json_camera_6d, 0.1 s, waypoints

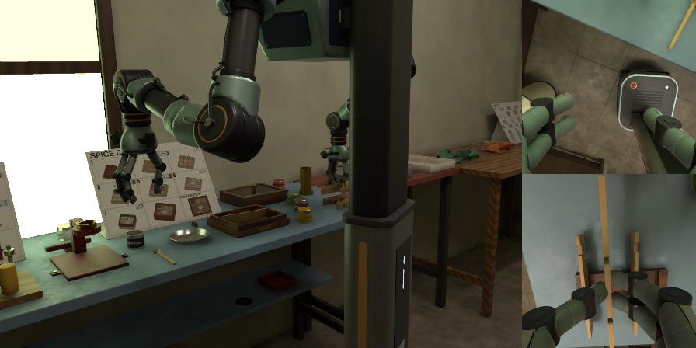R 292 34 1767, 3 98 20, -60 -14 78, 0, tips 0 -9 144, 12 7 146, -12 7 146. L -265 39 1060, 3 98 20, 55 -18 82, 65, tips 0 42 146, 12 -41 147, -12 -41 147. Base. Camera 486, -3 -98 -20
{"right": {"position": [0.292, 0.034, 1.767], "rotation": [-0.797, 0.148, -0.586, -0.604, -0.143, 0.784], "gripper": 0.000, "thumb": [0.000, -0.009, 0.144], "index": [0.012, 0.007, 0.146], "middle": [-0.012, 0.007, 0.146]}, "left": {"position": [-0.265, 0.039, 1.060], "rotation": [-0.835, -0.083, 0.543, 0.549, -0.181, 0.816], "gripper": 0.065, "thumb": [0.000, 0.042, 0.146], "index": [0.012, -0.041, 0.147], "middle": [-0.012, -0.041, 0.147]}, "base": [0.000, 0.000, 0.000]}

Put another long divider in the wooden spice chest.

{"right": {"position": [0.244, 0.039, 1.732], "rotation": [-0.798, 0.144, -0.586, -0.603, -0.146, 0.784], "gripper": 0.000, "thumb": [0.000, 0.021, 0.124], "index": [0.012, -0.017, 0.132], "middle": [-0.012, -0.017, 0.132]}, "left": {"position": [-0.266, 0.039, 1.059], "rotation": [-0.835, -0.083, 0.543, 0.549, -0.183, 0.816], "gripper": 0.066, "thumb": [0.000, 0.042, 0.146], "index": [0.012, -0.040, 0.147], "middle": [-0.012, -0.040, 0.147]}, "base": [0.000, 0.000, 0.001]}
